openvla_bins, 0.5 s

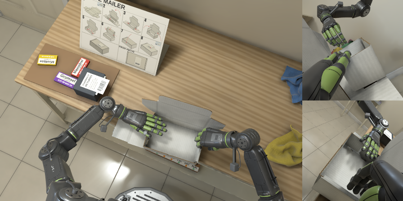R 223 191 1165, -3 37 93, -95 -29 8, 22, tips 15 28 124, 21 65 125, 5 65 125, -12 66 122, -27 68 109. L -20 144 1285, 47 56 69, -81 -4 58, 28, tips 50 -105 75, 26 -143 97, 4 -153 102, -18 -145 98, -39 -122 86. Base. Camera 2058, 0 -37 -93

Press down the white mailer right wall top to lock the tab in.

129 134 145 128 128 128 60 128 128 128 128 128 128 128 128 128 128 128 128 128 128 128 128 128 128 128 128 128 77 128 127 127 128 128 128 128 128 128 128 128 128 127 127 127 128 128 128
